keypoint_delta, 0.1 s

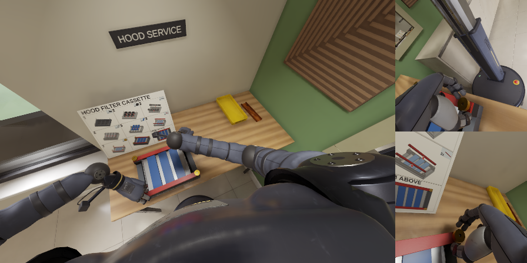R -78 662 354, 0 100 0, 24 0 97, 33, tips 15 23 124, 24 71 125, 6 70 125, -10 41 64, -22 40 57. L -257 662 66, 0 100 0, -92 0 38, 35, tips 15 -21 124, 24 -72 125, 6 -72 125, -10 -41 64, -21 -39 59. Base. Head -18 58. Camera 746, 0 85 53, 100 0 0

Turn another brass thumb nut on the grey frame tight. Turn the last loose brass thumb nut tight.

R501500500519500504482500497t500503500i500497500m500497500r500500501l500500501 L501500500499499500499500500t501501500i500500500m500500500r500500501l500500501 B500500500 E499500
